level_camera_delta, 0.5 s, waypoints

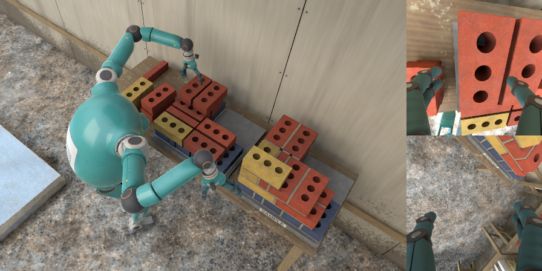R 118 1238 619, 34 93 -12, 94 -35 0, 126, tips 0 -75 146, 12 74 147, -12 74 147. L -13 1434 1480, 14 98 -11, 78 -18 -60, 110, tips 0 64 145, 12 -63 147, -12 -63 146. Base. Camera 1704, 3 80 59, 100 -4 0

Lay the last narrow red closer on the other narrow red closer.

R500500500 L381510638512500516501t500500500i500500500m500500500 B500500500
